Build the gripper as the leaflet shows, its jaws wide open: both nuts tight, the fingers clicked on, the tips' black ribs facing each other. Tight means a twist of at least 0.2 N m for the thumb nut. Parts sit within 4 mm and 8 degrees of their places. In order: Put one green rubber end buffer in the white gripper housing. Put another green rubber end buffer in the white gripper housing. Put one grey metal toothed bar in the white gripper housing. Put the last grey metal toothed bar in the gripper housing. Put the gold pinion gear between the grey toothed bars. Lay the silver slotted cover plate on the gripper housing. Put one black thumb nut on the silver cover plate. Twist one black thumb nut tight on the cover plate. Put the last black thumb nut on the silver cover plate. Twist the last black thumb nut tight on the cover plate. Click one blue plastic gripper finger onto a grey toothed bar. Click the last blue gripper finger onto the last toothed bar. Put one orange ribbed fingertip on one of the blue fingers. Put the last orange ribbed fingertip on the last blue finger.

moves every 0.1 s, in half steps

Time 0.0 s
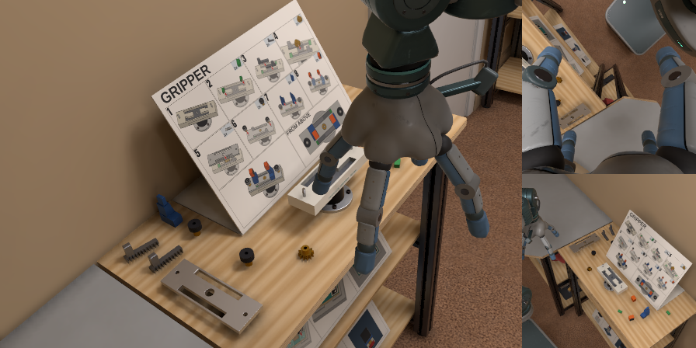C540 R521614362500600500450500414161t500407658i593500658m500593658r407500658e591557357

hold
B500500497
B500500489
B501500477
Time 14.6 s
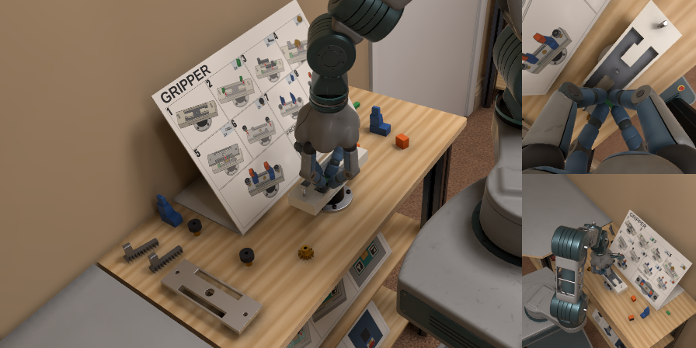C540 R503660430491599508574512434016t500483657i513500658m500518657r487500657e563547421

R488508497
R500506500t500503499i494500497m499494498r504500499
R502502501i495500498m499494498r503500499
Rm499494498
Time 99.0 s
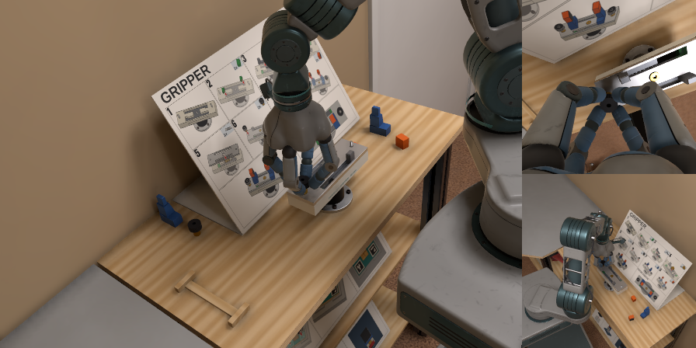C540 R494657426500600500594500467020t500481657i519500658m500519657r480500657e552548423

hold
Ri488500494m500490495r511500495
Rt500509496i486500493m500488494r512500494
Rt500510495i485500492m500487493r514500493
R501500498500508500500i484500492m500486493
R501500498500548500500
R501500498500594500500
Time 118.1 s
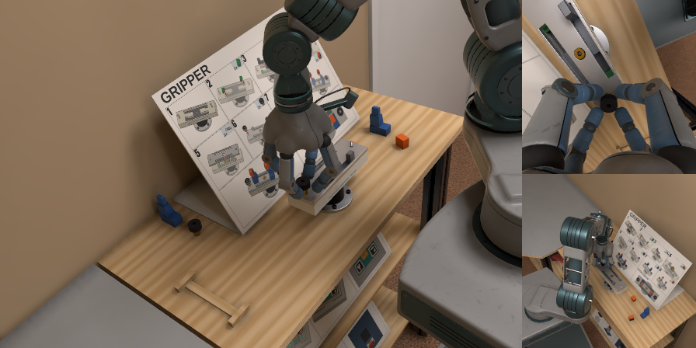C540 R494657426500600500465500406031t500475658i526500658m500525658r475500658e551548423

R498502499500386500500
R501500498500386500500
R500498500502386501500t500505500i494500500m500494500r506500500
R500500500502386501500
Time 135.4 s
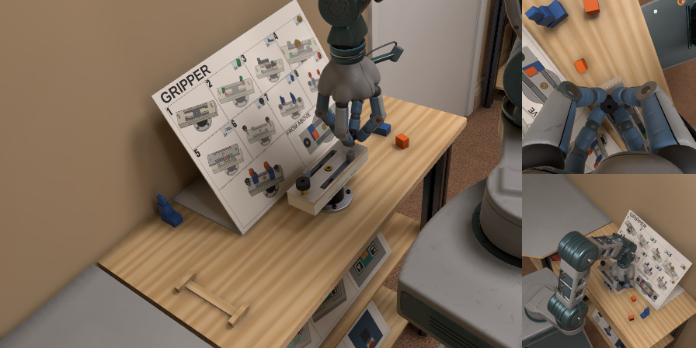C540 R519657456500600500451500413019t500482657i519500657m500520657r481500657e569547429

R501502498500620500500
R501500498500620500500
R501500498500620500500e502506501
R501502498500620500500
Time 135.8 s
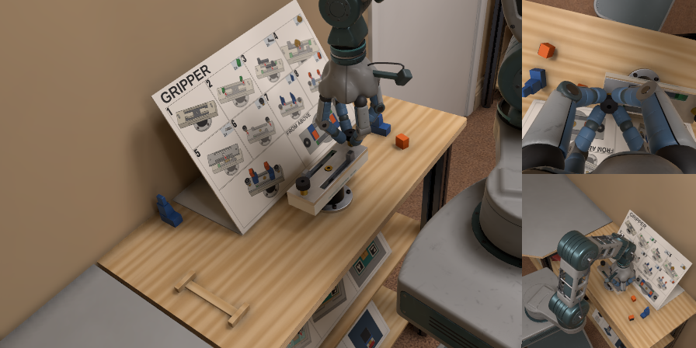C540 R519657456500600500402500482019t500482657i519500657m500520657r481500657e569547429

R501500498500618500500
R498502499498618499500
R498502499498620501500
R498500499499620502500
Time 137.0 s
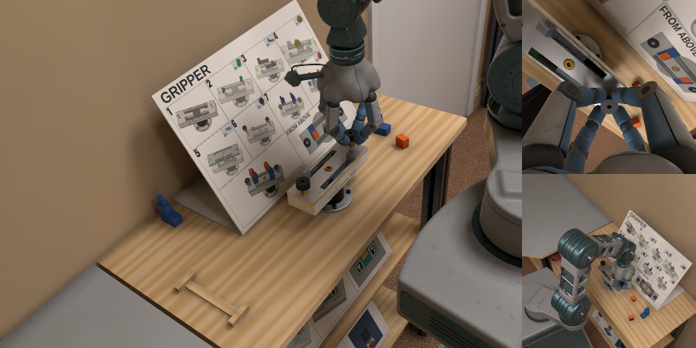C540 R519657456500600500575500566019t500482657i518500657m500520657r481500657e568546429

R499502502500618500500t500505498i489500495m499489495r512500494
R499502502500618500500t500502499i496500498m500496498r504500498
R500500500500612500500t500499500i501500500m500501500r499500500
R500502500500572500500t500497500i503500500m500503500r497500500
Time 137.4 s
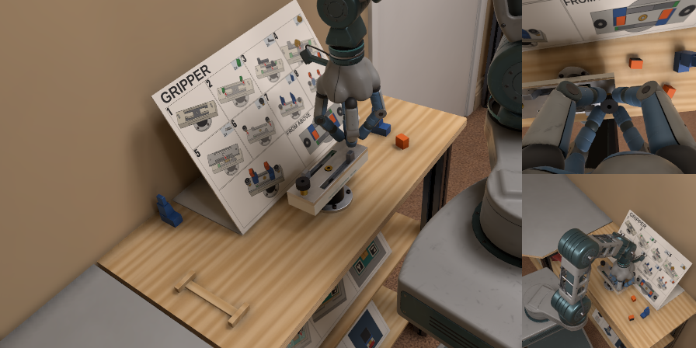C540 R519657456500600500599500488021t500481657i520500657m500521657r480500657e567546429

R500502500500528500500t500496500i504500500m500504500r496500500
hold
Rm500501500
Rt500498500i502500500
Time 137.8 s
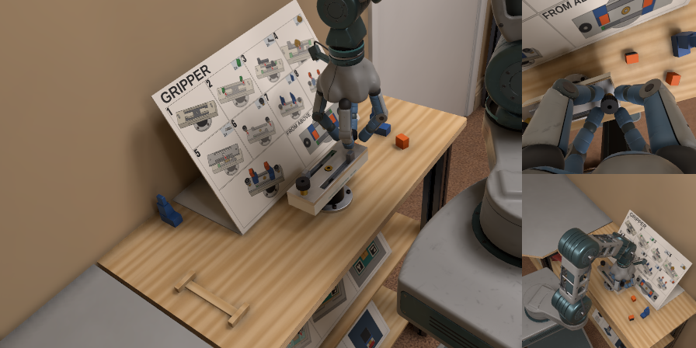C540 R519657456500600500597500476029t500477657i523500657m500524657r476500657e567546429

R500500500500476500500r499500500
R500498500500432500500
R500498500500398500500m500501500
R500498500500388500500
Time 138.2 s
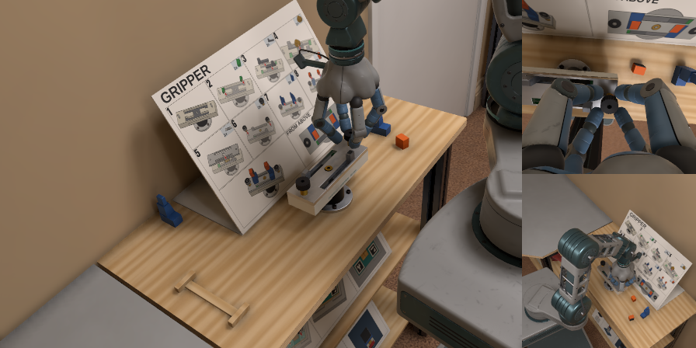C540 R519657456500600500596500527030t500476657i525500657m500525657r475500657e567546429

R501498498500388500500
R501498498500388500500
R500498500500386500500
R500500500500386500500
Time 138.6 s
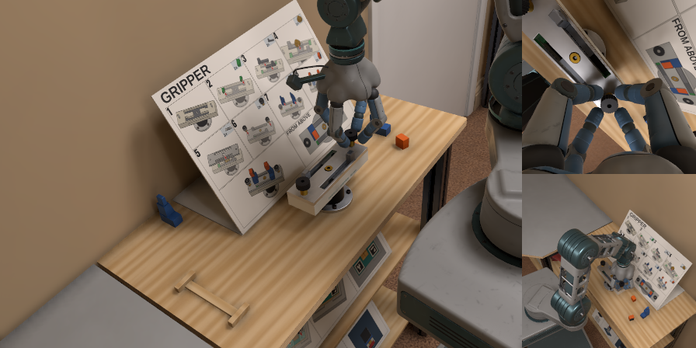C540 R519657456500600500545500589031t500476657i525500657m500525657r475500657e568546429

R500500500500388500500
R500500500500388500500
R500500500500388500500
R500500500500388500500e506506502
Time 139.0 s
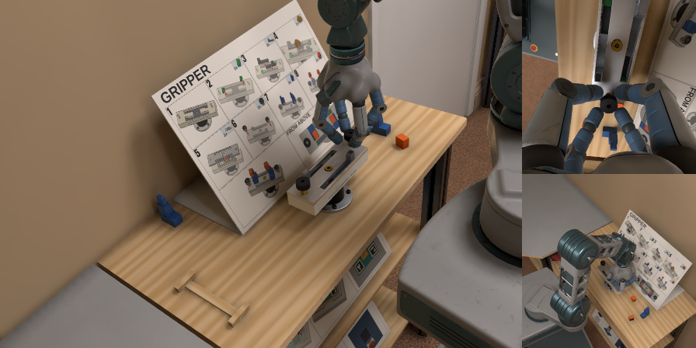C540 R519657456500600500466500594031t500476657i525500657m500525657r475500657e568546429

R500500500500388500500
R502500501500386500500
R499500502500386500500
R500500500501388498500
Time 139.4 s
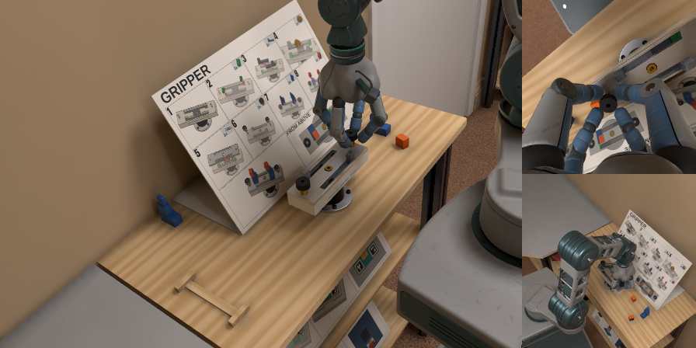C540 R519657456500600500408500539031t500476657i525500657m500525657r475500657e569547429

R500500500501388498500
R500500500500388500500
R500500500500388500500
R500500500500388500500
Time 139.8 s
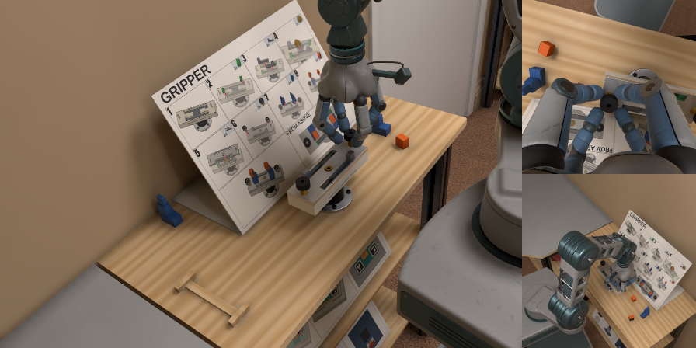C540 R519657456500600500408500460031t500476657i525500657m500525657r475500657e569547429

R500500500500386500500
R500500500500386500500
R501500498502388501500
R501500498502388501500
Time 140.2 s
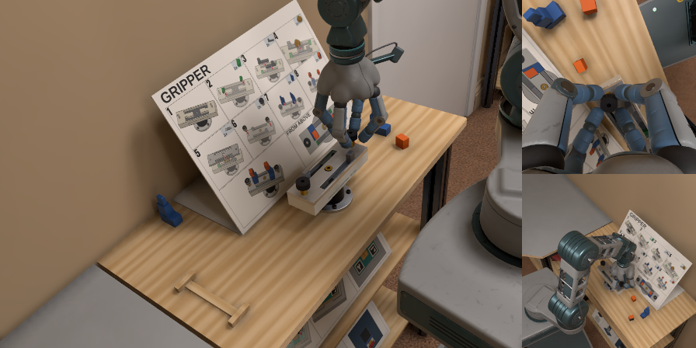C540 R519657456500600500467500406031t500476657i525500657m500525657r475500657e569547429

R500500500500388500500
R499500502500388500500
R500500500500388500500t500504500i495500500m500496500r505500500
R500500500500386500500e506506500
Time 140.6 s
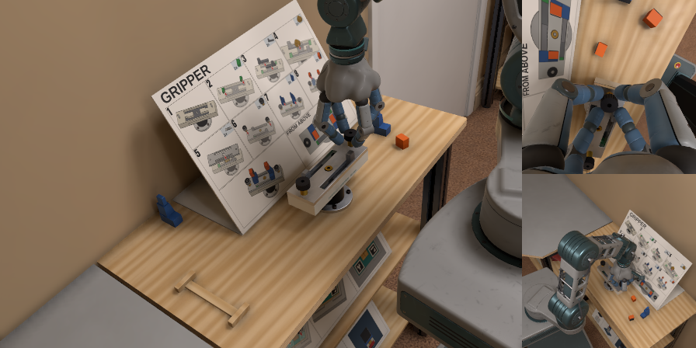C540 R519657456500600500546500411027t500478657i523500657m500524657r477500657e569547429

R500500500500412500500i495500500
R500500500502456501500t500504501i500500499m500496501r505500500
Rt500499501i501500500m500496501r501500500
Rt500500499i499500500m500500501
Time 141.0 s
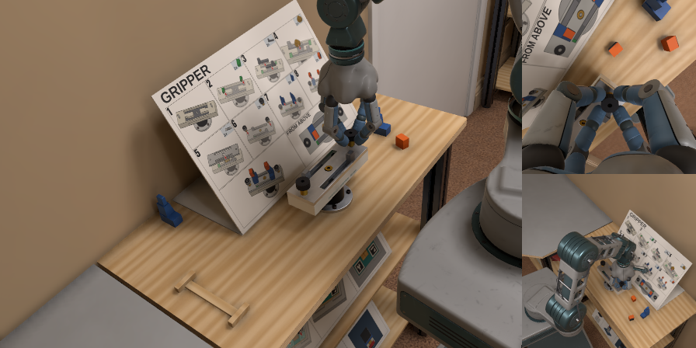C540 R519657456500600500571500429023t500479658i522500658m500521658r480500658e569548429

R502500501t500503498i491500497m500494497r506500497
R500500500500508500500t500508496i486500494m500489493r512500494
R500500500500548500500t500510496i484500492m500485492r516500492
R500498500500594500500
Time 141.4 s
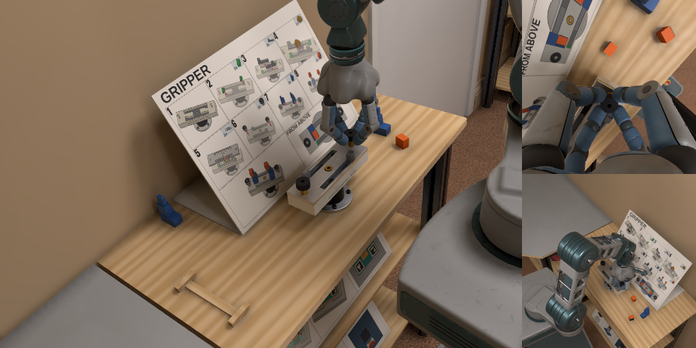C540 R519657456500600500552500415020t500481657i520500657m500519657r481500657e569548429

R500498500500618500500m500487493
R500498500500622500500
R500498500499622502500
R500498500500622500500
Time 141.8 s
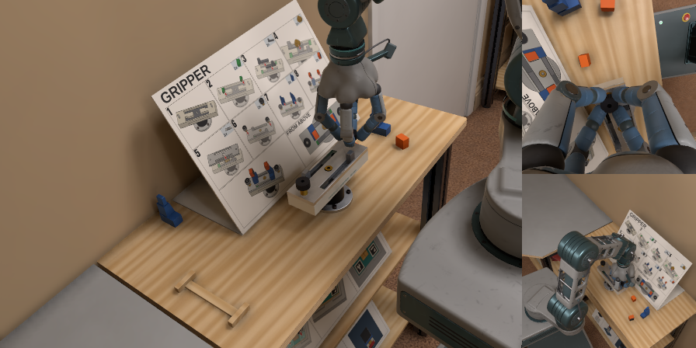C540 R519657456500600500468500405019t500481657i520500657m500519657r481500657e569547429

R501498498498622499500
R501498498498622499500
R501498498500620500500
R501498498500620500500e502504501
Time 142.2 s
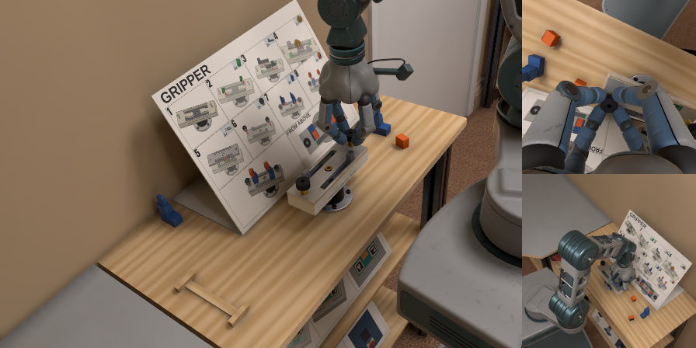C540 R519657456500600500406500465019t500481657i519500657m500519657r481500657e568547429

R498498499500622500500
R500498500500622500500
R498500499500622500500
R498498499499622502500
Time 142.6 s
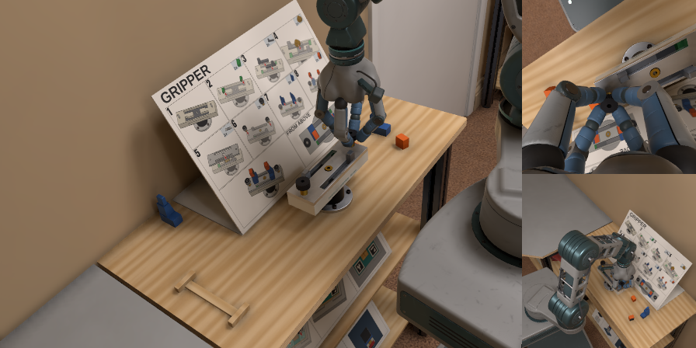C540 R519657456501600500413500550019t500481657i519500657m500519657r481500657e568547429

R498498499499622502500t500509496m500488495
R498498499500622500500
R498498499500622500500
R498500499500622500500
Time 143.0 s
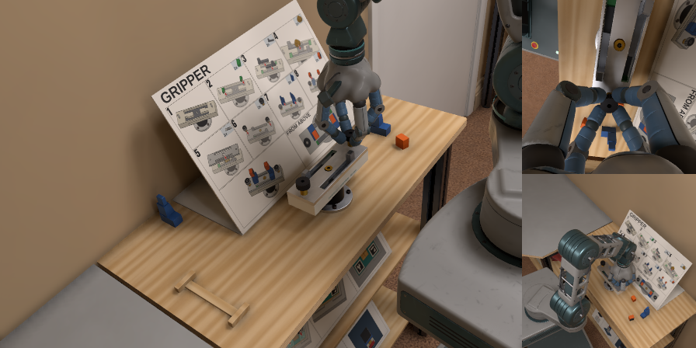C540 R519657456500600500484500599020t500481657i519500657m500520657r481500657e568546429

R498500499500622500500e504502499
R498498499502622501500
R500498500502620501500
R500500500500620500500
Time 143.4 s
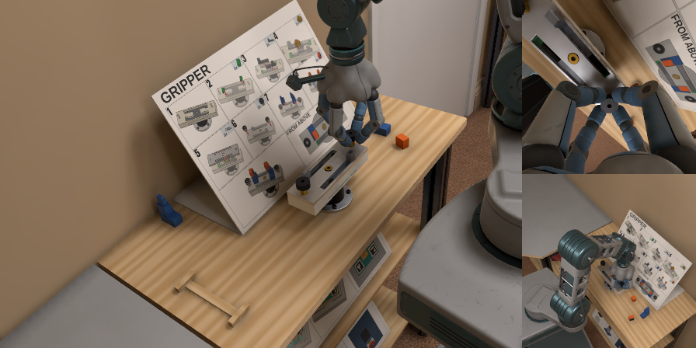C540 R519657456501600500566500575020t500481657i519500657m500520657r481500657e568546429

R500500500499622502500
R500498500499622502500t500506497i489500495m500490496r511500495
R500498500500622500500t500502499i496500498m500497498r504500498
R500500500501614498500t500499500i501500500m500501500r499500500
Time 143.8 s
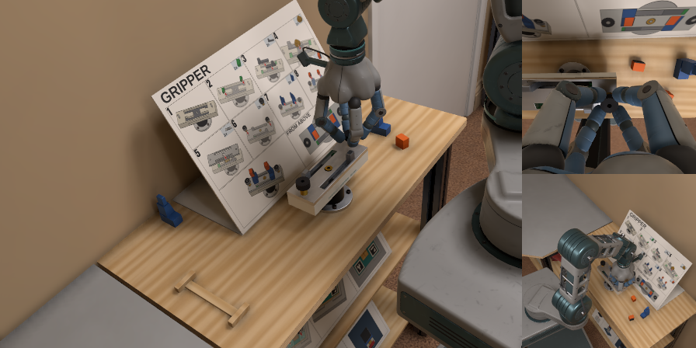C540 R519657456500600500600500497021t500481657i520500657m500520657r481500657e568546429

R500500500500574500500t500497500i503500500m500503500r497500500
R500500500500528500500t500496500i503500500m500504500r496500500
hold
hold
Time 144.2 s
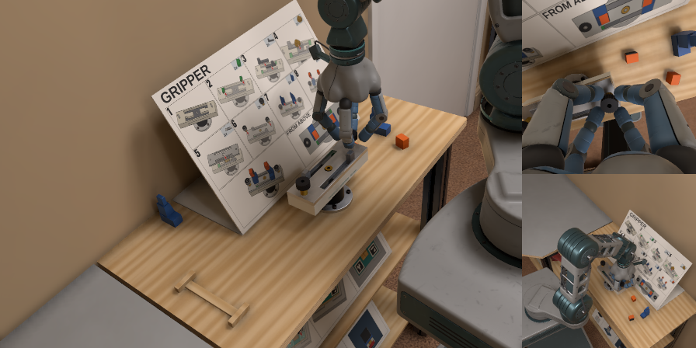C540 R519657456500600500597500475029t500477657i523500657m500524657r477500657e567546428

Rt500499500i501500500r498500500
R500500500500476500500t500499500i501500500
R500500500500432500500i501500500
R500498500500400500500t500499501i501500500
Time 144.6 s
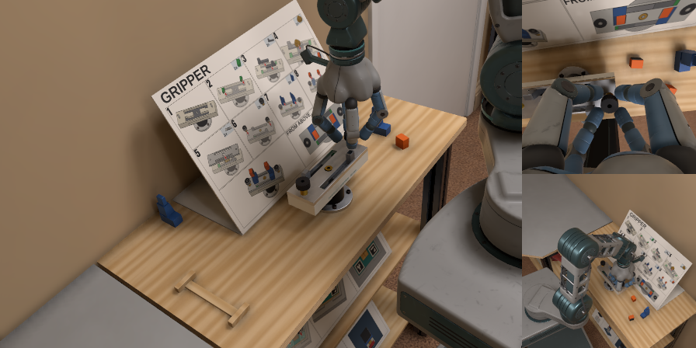C540 R519657456500600500600500507030t500476657i524500657m500525657r476500657e567546428

R500498500500388500500
R500500500500388500500
R500500500500388500500
R500500500500388500500e507506504
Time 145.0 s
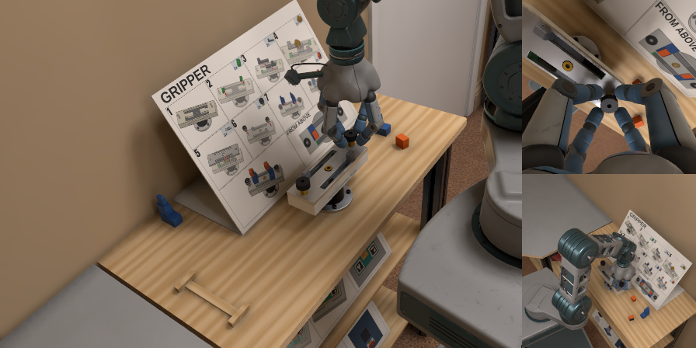C540 R519657456500600500563500577031t500475658i525500657m500525657r475500657e567546429

R500500500500386500500
R502500501500386500500
R498500501500388500500
R500500500500388500500
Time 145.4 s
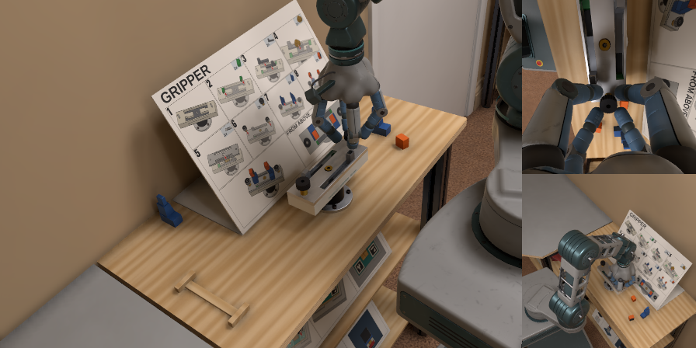C540 R519657456500600500487500599031t500475658i525500657m500525657r475500657e568547429

R502500501500388500500
R500500500500388500500
R498500499500388500500
R500500500500388500500
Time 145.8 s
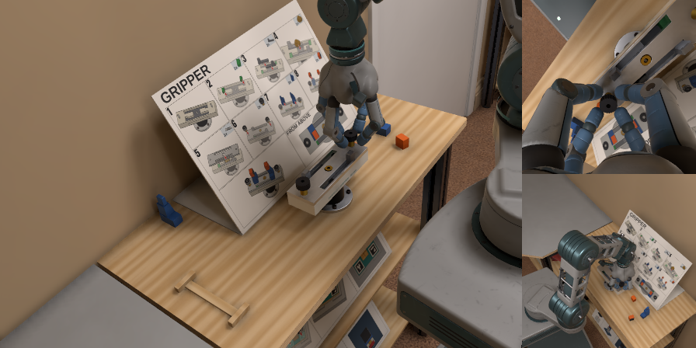C540 R519657456500600500419500558031t500475658i525500657m500525657r475500657e568547429

R500500500500388500500
R500500500500386500500
R500498500500386500500
R500498500500388500500
